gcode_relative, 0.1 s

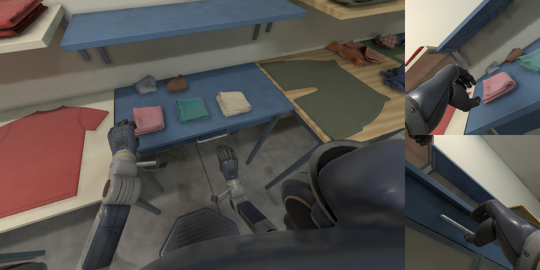R 391 -199 714, 98 0 -21, 21 0 98, 35, tips 15 22 124, 21 72 125, 4 72 125, -13 72 121, -27 75 110. L 469 117 902, 67 0 -74, -74 1 -67, 30, tips 15 -24 124, 21 -70 125, 4 -69 125, -12 -70 121, -27 -71 109. Base. Head -18 56. Camera 99 -22 1351, 53 -17 -83, -31 -95 0

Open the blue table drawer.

T1 G91 G1 X11.0 Y0.3 Z-0.8 A0.0 B0.0 C0.0 S35.1
T2 G91 G1 X0.0 Y0.0 Z0.0 A0.0 B0.0 C0.0 S30.2
